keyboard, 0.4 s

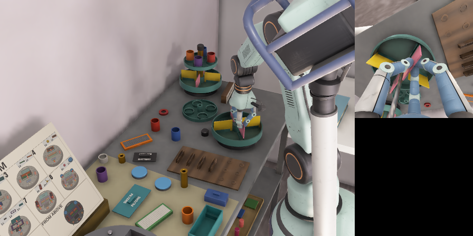R 211 910 1232, 3 100 1, -99 3 -15, 2, tips 0 -9 147, 6 6 146, -7 6 146. Base. Camera 1025, -2 58 81, 100 3 0

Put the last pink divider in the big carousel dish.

> f22 x2
